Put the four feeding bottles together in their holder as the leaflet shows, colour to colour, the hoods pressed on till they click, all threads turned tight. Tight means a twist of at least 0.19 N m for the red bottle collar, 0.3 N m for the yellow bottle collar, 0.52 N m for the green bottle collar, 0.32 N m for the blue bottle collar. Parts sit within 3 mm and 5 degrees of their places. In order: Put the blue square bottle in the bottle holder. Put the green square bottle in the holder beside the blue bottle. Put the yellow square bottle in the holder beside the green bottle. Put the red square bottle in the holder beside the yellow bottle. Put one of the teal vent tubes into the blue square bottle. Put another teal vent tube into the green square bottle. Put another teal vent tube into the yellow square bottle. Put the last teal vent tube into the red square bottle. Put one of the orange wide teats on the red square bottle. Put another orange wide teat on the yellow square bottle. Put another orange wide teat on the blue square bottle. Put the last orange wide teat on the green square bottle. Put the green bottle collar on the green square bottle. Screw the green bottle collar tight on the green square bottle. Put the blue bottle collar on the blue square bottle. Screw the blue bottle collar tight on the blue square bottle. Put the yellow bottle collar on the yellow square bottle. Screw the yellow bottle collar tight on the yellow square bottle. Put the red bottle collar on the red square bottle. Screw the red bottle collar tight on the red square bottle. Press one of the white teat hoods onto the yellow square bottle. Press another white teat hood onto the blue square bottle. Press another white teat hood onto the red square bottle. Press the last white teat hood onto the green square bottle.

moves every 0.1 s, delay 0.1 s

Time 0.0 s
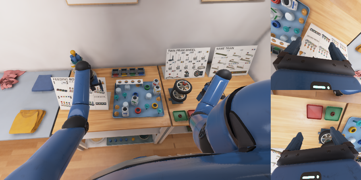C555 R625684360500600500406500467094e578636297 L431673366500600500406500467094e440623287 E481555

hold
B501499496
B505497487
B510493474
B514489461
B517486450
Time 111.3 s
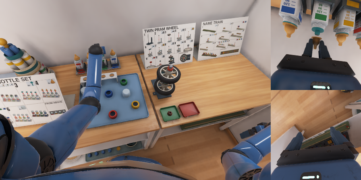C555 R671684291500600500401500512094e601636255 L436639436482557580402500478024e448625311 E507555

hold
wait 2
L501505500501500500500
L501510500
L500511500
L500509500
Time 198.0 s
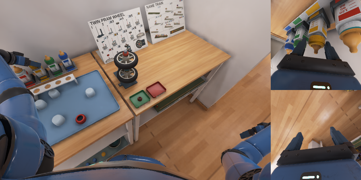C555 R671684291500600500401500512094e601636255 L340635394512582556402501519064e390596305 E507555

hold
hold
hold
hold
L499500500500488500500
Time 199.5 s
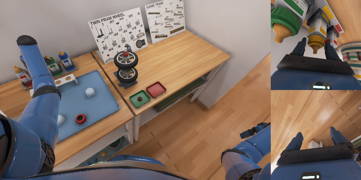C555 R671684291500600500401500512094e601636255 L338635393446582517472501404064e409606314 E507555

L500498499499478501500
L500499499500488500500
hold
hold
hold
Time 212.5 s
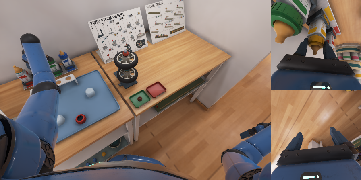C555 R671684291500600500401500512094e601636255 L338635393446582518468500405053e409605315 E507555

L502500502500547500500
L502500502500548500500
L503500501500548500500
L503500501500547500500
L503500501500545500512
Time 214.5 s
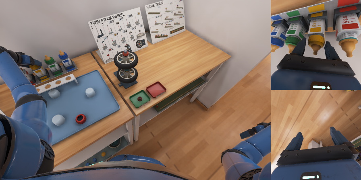C555 R671684291500600500401500512094e601636255 L339635394487582556403501477065e398609304 E507555

L498500499500464501500
L498499499500466501481
L499500499500473500500
L500500499500481500500
L500500499500490500500
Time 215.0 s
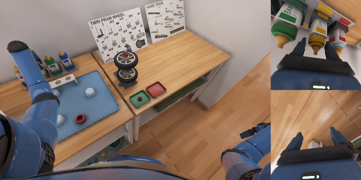C555 R671684291500600500401500512094e601636255 L338636393457582538435500424065e407612308 E507555

L500500500
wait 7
L500501500
hold
hold
L500501501500511500500
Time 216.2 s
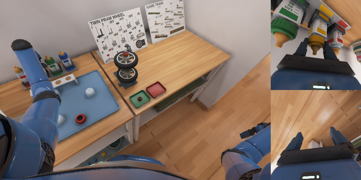C555 R671684291500600500401500512094e601636256 L338636393453582534442501419053e408611310 E507555

L500501501500524500500
L501501501500535499500
L501501502499542500500
L502501501499539500500
L502501501500534500500
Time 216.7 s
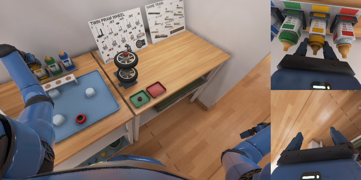C555 R671684291500600500401500512094e601636256 L339636394479582553407501462053e402611305 E507555

L502501501500528501500
L501501501500522501500
L501501501500517500500
L501501501500513500500
L501501500500509500500
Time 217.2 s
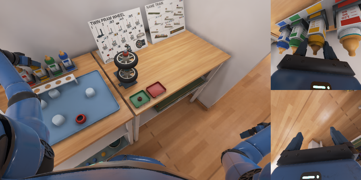C555 R671684291500600500401500512094e601636256 L339636394502582558400501503054e393603304 E507555

L501501499
hold
hold
L501501499499502500513
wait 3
L501501499500502500500
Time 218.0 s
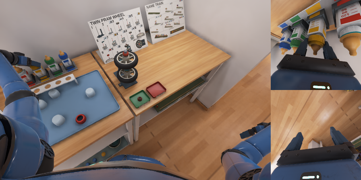C555 R671684291500600500401500512094e601636255 L339636394505582557400500507053e392601305 E507555

hold
hold
hold
hold
hold
L499499500
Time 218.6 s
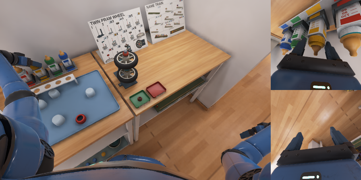C555 R671684291500600500401500512094e601636255 L340636394506582557400501509066e392601304 E507555

hold
hold
hold
L501495493500498500500
L503491485501495500500
L507490477502491500500
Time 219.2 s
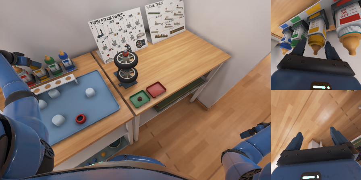C555 R671684291500600500401500512094e601636255 L340635393505582557400500508066e392602304 E507555

L513491471502487500500
L519494469503484500500
L523497469503483500500
L525500471503483500500
L525501473504483500500
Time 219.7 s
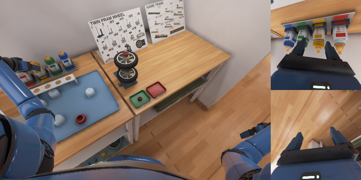C555 R671684291500600500401500512094e601636255 L346631379491579560401500486066e403623293 E507555

L524502474504482501500
L523503475503482501500
L523504476504483502500
L523505477504483502500
L523505477504483503500
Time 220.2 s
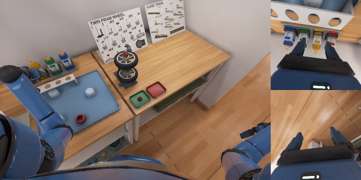C555 R671684291500600500401500512094e601636255 L359632364470574559411500454066e420639281 E507555

L524505478504483503500
L524505477503483503500
L524505477503483504500
L525506476504483504500
L527506475504483505500
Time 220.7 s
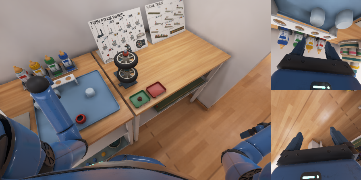C555 R671684291500600500401500512094e601636255 L372634351447568551431500428066e437647269 E507555

L529506474503483505500
L531508473502484505500
L534509471502487504500
L537510470501491503500
L539511471
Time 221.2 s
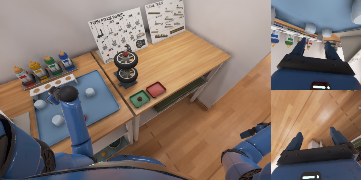C555 R671684291500600500401500512094e601636255 L391638335426558534458501409066e449651251 E507555

L540511472500499500500
L540512473
L540513473
L538512475
L533510479
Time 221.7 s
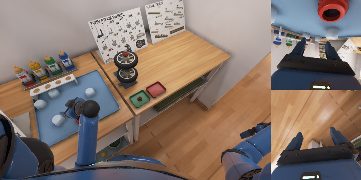C555 R671684291500600500401500512094e601636256 L413644319424556532462501408066e447649231 E507555

L524508484
L517506490
L509504495
hold
hold
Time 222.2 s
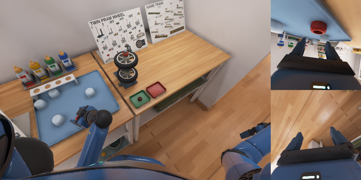C555 R671684291500600500401500512094e601636255 L425648311424557532462501408066e441648226 E507555

hold
hold
L500512500
L501523500499500499500
L501524499
L500519499500500500478
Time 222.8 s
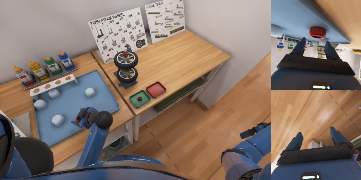C555 R671684291500600500401500512094e601636255 L425653311425558531462500408066e440647224 E507555

L500513500
L500507500
L500503500
hold
hold
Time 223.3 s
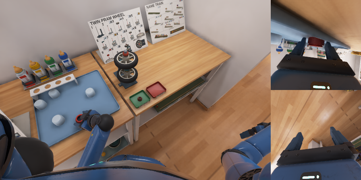C555 R671684291500600500401500512094e601636255 L425659311424558531462500408066e439647222 E507555

hold
hold
hold
L499491500
L498481500
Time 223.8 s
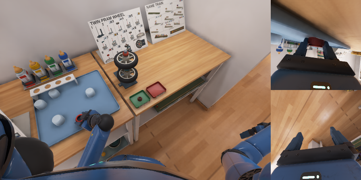C555 R671684291500600500401500512094e601636255 L425659311425558531462500408053e439647222 E507555

L495477503
L490475507
L480471513
L471469519
L466471522
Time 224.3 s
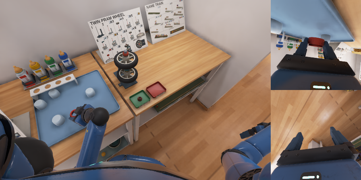C555 R671684291500600500401500512094e601636256 L420646315425558531462500408053e444649228 E507555

L463474524
L461477526
L460480526
L459481526
L459482527
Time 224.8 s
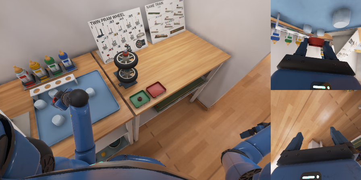C555 R671684291500600500401500512094e601636255 L399633328425558531462500407053e449651249 E507555

L458484527500501500500
L458485527500503500500
L458486528500504500500
L458487528501505501500
L458488528501506501500
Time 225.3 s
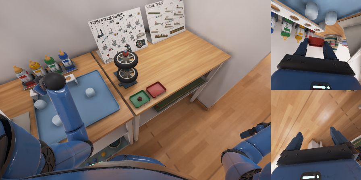C555 R671684291500600500401500512094e601636255 L378625341426558533460500409053e440647271 E507555

L458489528500507500500
L458489529500507500500
L458490529500507500500
L457492528500508500500
L457494528501508500500
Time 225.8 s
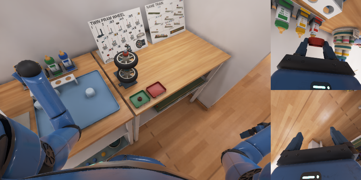C555 R671684291500600500401500512094e601636255 L352618358430558542448499414053e425639285 E507555

L458495529501508500500
L458497529500508500500
L460502528500507500500
L464506525501506500500
L473509520501505500500
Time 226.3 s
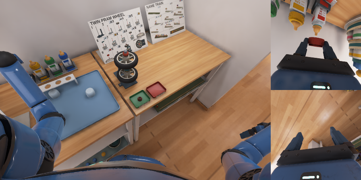C555 R671684291500600500401500512094e601636255 L329616374437558551437499422053e409627294 E507555

L483510513
L491509508500502500500
L496506505
hold
hold
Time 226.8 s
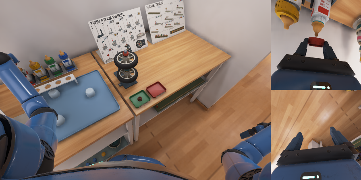C555 R671684291500600500401500512094e601636255 L319620381439558555433500426053e404621296 E507555

L501501500
hold
hold
hold
L501510500
L501521501501500500500
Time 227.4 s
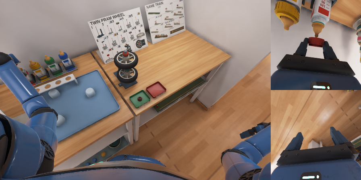C555 R671684291500600500401500512094e601636255 L320620381439558555433500426053e404622296 E507555

L501524501
L500521500
L500516500
L500512500
L501509500
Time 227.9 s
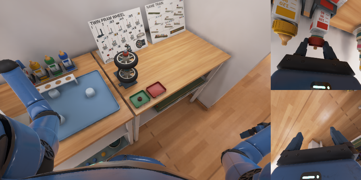C555 R671684291500600500401500512094e601636255 L320631381439557555433500426053e407625293 E507555

L500506500500500499513
L500505500500500499500
hold
hold
hold
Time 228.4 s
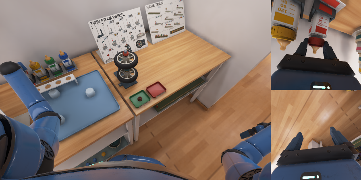C555 R671684291500600500401500512094e601636256 L320634381439557555433500426053e407626293 E507555

hold
hold
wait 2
L499500500495492494500
L499500500490483487500
L499499500489478484500
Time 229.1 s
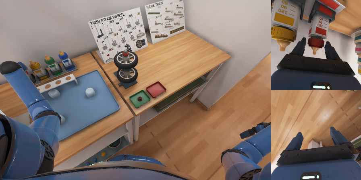C555 R671684291500600500401500512094e601636256 L320635381439561551436501423066e406624295 E507555

L499500499491475484500
L499499499494475486500
L499499499496477489500
L499499498498479491500
L500499499498481492481
